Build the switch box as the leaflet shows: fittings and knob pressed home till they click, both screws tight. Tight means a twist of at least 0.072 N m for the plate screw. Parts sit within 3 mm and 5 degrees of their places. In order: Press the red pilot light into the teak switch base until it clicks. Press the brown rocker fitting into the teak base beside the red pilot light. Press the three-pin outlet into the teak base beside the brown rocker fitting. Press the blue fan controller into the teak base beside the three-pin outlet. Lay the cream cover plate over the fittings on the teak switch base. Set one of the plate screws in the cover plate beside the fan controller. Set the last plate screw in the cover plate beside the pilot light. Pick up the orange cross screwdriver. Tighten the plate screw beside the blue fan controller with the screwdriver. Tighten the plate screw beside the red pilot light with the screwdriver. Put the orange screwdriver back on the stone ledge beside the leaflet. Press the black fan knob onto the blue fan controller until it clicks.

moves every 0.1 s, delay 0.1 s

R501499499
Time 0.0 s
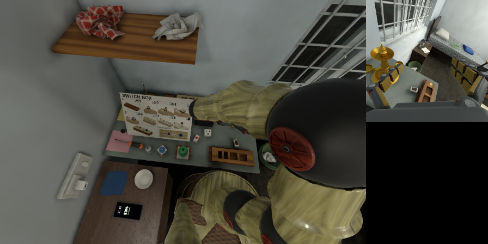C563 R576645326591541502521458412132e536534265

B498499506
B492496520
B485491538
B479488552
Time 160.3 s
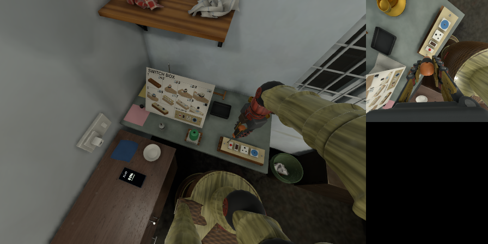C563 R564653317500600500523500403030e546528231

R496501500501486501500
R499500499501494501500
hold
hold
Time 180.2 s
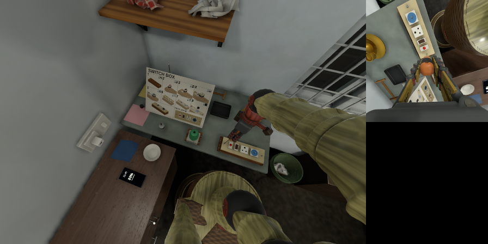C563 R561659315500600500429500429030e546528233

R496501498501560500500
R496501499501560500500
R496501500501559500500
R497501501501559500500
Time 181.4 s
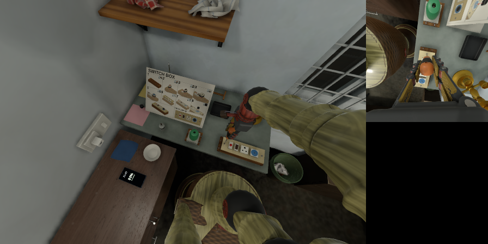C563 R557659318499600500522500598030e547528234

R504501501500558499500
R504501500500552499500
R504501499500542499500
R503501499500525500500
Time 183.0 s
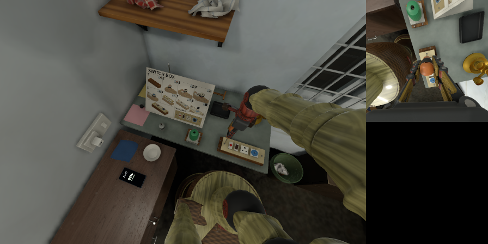C563 R557658318500600500541500591030e546528233

R501498494500442500500
R502499494499442500500
R503498494499442500500
R504499495500442500500
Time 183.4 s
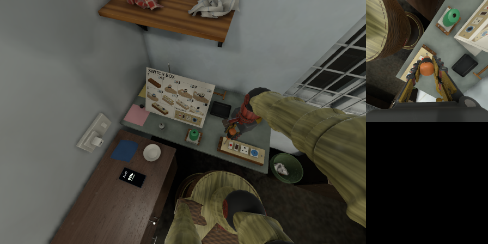C563 R557658316499600500458499591030e546528232

R505499495500442500500
R505499496500441500500
R505498497500441499500
R506498499500442499500
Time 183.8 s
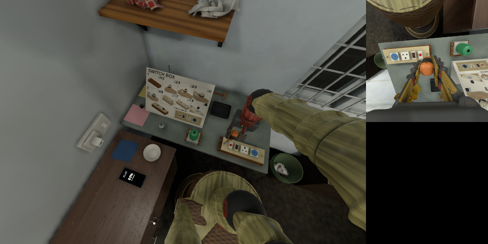C563 R558658314499600500404499527030e546528231

R506498500500442500500
R505498501500442500500
R505499501500441500500
R504499502500441499500
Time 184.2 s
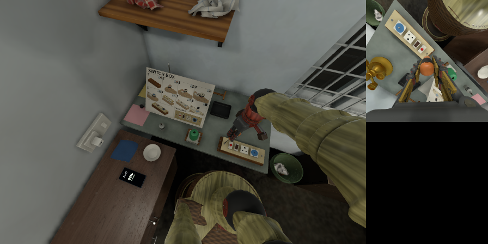C563 R560658315499600500417499445030e546528231

R503499503500442500500
R502498503500442500500
R502498503500443500500
R501498503501449500500
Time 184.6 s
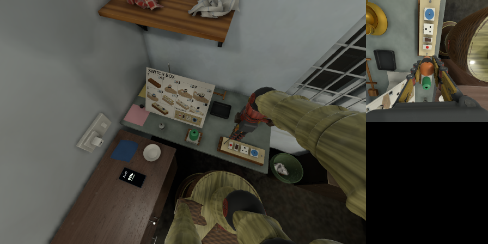C563 R561658316499600500487500401030e546528233

R500499502501459500500
R500500501500476500500
R500502500500491500500
R501502499
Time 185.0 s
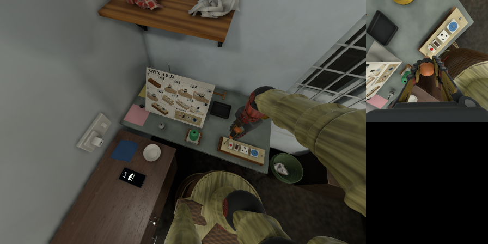C563 R561659318500600500545501411030e546528234

R501502498500503500500
R501501497500516500500
R501501496500532500500
R501501494500546501500
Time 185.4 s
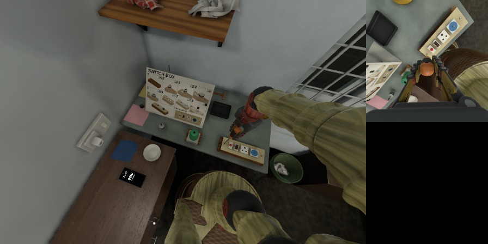C563 R562659318500600500538500407030e546528235

R500501494501555501500
R499501494501559500500
R498501494500559501500
R498501495500559501500
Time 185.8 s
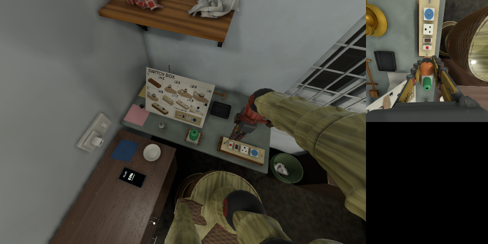C563 R561659316500600500465500406030e546528233

R497501496501560501500
R496501497501560500500
R496501498501559500500
R496501499501559500500
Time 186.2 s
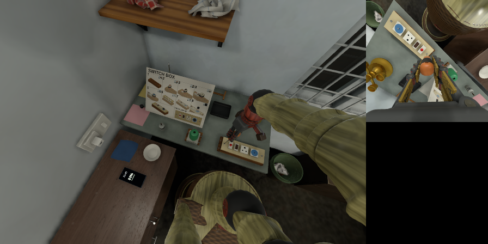C563 R560659315500600500406500466030e546528232

R496501499501559500500
R497501500501559500500
R497501501501559500500
R498501502501560500500
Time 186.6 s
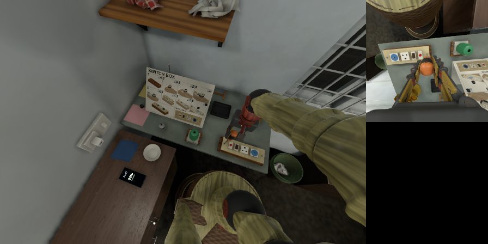C563 R558659315499600500412500548030e546528232

R498501503501560500500
R499501503501559500500
R500500503501559500500
R502500503501559500500
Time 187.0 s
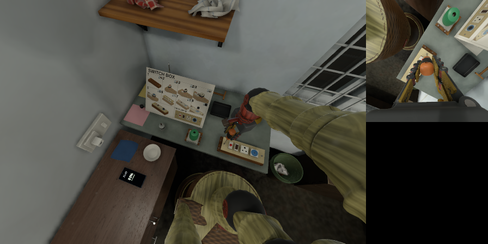C563 R557660317499600500480500598030e546528234

R503500503500559500500
R503500503500559500500
R504500502500558499500
R504500501500552500500
